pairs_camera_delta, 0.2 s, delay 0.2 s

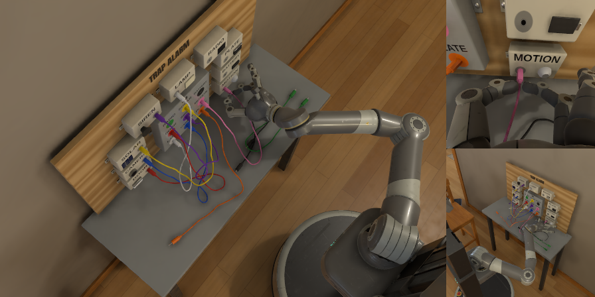R 31 -189 1619, -73 -40 56, 63 -71 31, 7, tips 0 -17 157, 30 114 165, 0 13 159, -30 116 164. Base. Camera 1490, 3 -38 -92

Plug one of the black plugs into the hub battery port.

position x=+16 y=+8 z=-15 rotation rx=+0.0 ry=+0.0 rz=-0.1 grip=+12 thumb thumb_x=+0 thumb_y=-5 thumb_z=+1 index index_x=+0 index_y=+11 index_z=-9 middle middle_x=+0 middle_y=+7 middle_z=+2 ring ring_x=+0 ring_y=+9 ring_z=-7
